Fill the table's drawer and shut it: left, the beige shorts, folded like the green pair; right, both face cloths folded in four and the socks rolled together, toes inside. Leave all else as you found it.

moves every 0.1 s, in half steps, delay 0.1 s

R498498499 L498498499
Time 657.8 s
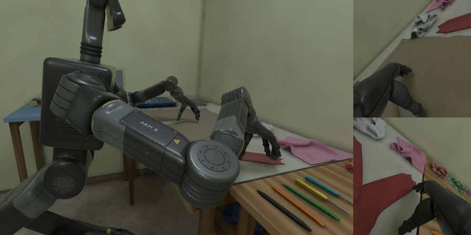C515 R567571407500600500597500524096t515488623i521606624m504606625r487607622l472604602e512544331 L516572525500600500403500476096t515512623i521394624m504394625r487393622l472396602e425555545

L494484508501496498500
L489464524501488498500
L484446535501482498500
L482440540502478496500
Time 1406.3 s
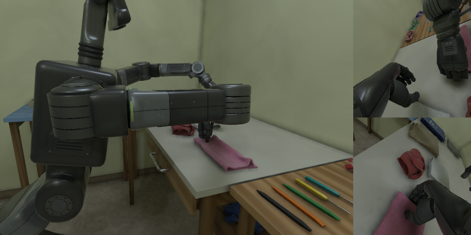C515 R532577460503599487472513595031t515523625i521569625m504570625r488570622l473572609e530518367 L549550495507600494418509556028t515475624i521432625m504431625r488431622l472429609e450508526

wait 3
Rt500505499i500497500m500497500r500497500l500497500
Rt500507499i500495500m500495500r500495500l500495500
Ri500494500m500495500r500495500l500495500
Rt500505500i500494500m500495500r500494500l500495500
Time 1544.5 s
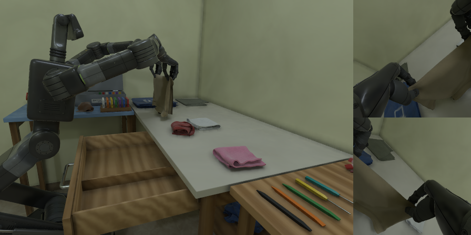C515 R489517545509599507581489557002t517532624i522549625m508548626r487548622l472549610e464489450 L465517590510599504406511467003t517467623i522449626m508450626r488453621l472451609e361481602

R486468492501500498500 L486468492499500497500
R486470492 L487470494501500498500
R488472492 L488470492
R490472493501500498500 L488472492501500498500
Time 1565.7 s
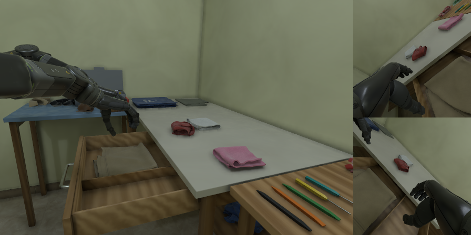C515 R452551412519597515573475563053t515513625i521581626m504581625r487581621l473582610e422502311 L424554481525597508408526472094t515507624i521399626m504399625r487398621l472399604e319495500

R481462436496492505500 L460470506
R481462434496492505500 L461472509498500504500
R482464433496492505500 L460474510498502505500
R483464431496492505500 L459474512
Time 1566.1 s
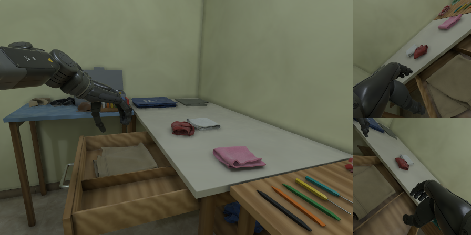C515 R448543399516598514570479568053t515513625i521581626m504581625r487581621l473582610e417501298 L417548482522597507407523472094t515507624i521399626m504399625r487398621l472399604e312492502

R483468426496492505500 L458476514500500504500
R485470423496492505500 L459478517499500506500e461490504
R485472421496492505500e457512439 L459480519498500505500e459490503
R485474416496490505500 L458482520498500504500e460502506
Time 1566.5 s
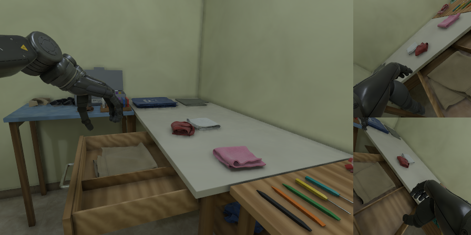C515 R445537383512599512567483573053t515513625i521581626m504581625r487581621l473582610e410503284 L408544485518598506406519472094t515507624i521399626m504399625r487398621l472399604e303490503

R485474416496490505500 L458484520498500504500e459508508
R487476413495492506500 L456488524500500504500e457508507
R490480412493492506500 L456488524500500504500
R490482405494492504500 L455492526498500505500
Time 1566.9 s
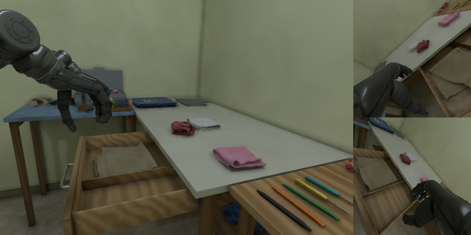C515 R443533365508599510562488577053t515513625i521581626m504581625r487581621l473582610e400508272 L399541490516599505406517472094t515507624i521399626m504399625r487398621l472399604e294491504

R490486412496492505500 L458494525498500505500
R493490444 L473496516
hold
R501498498
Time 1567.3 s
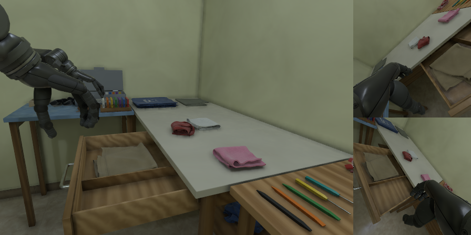C515 R441531351505600508559491580053t515513625i521581626m504581625r487581621l473582610e392515264 L392540494514599504405514472094t515507624i521399626m504399625r487398621l472399604e286494506

hold
hold
hold
B503501498
B511503491
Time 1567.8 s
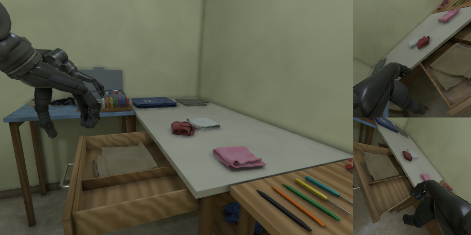C515 R442531351505600507559491580053t515513625i521581626m504581625r487581621l473582610e392515264 L393541494513599504405514472094t515507624i521399626m504399625r487398621l472399604e286494506

L499500502 B523506480
B535509469
B546512461
B555514454
